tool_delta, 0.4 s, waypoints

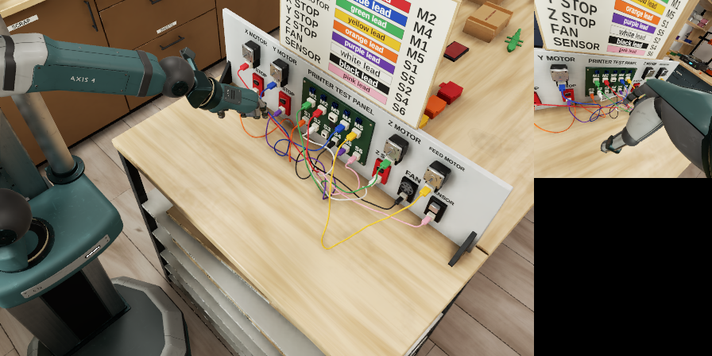R -60 766 790, 2 92 39, 100 -1 -4, 58, tips 15 -3 125, 15 96 125, 6 44 75. Base. Camera 1009, -1 78 62, 100 1 0

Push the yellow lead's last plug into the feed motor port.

R455469447495503512499t500500500i500500500m500500501 B500500500
